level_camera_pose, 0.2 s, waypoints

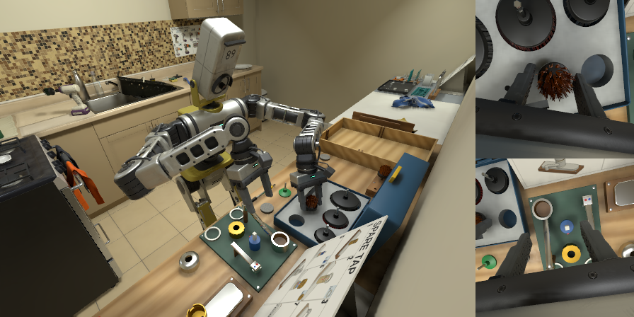R 34 424 440, 25 94 -23, -68 0 -73, 68. L 217 559 551, 12 94 -31, -94 0 -35, 53. Base. Camera 622, -3 55 84, 100 6 0
R508606360525594477432500427068 L554640388512594469406500465053 B500500500

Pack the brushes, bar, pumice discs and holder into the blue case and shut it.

L554636388
